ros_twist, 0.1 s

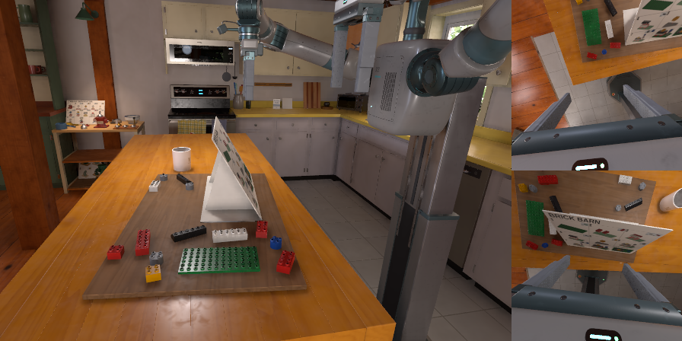R 605 16 1346, 0 0 -100, 0 -100 0, 128. L 423 411 1404, 0 0 -100, 0 -100 0, 128. Base. Camera 673 1045 1430, -9 -94 -32, -100 9 3

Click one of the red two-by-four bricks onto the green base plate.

right_twist: {linear: {x: -0.006, y: -0.001, z: 0.003}, angular: {x: 0.00, y: 0.00, z: 0.00}}
right_gripper: {position: 0.128}
left_twist: {linear: {x: -0.007, y: -0.001, z: 0.002}, angular: {x: 0.00, y: 0.00, z: 0.00}}
left_gripper: {position: 0.128}
cmd_vel: {linear: {x: 0.123, y: 0.259}, angular: {z: 0.18}}
